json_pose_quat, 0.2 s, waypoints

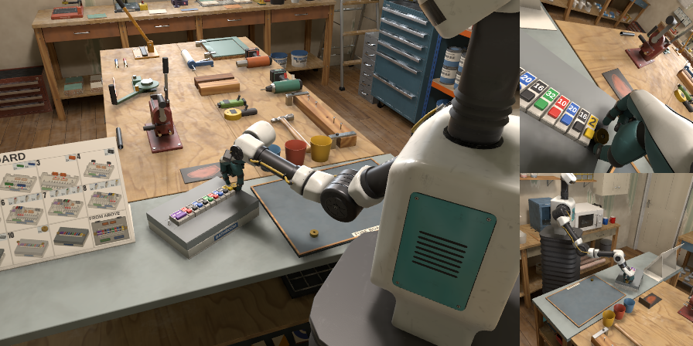R 624 -358 76, 0 0 -100, 98 -22 0, 19, tips 13 22 125, 15 68 125, 7 43 74, -10 40 66, -22 39 60. Base. Camera -37 539 812, 45 -72 -53, -85 -53 -1
{"arm": {"position": [0.624, -0.358, 0.076], "rotation": [0.000, -0.781, -0.624, 0.001], "gripper": 0.019, "thumb": [0.013, 0.022, 0.125], "index": [0.015, 0.068, 0.125], "middle": [0.007, 0.043, 0.074], "ring": [-0.010, 0.040, 0.066], "little": [-0.022, 0.039, 0.060]}, "base": [0.000, 0.000, 0.000]}

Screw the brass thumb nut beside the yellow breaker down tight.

{"arm": {"position": [0.617, -0.358, 0.076], "rotation": [0.001, -0.750, -0.661, 0.002], "gripper": 0.015, "thumb": [0.017, 0.026, 0.124], "middle": [0.006, 0.043, 0.074]}}
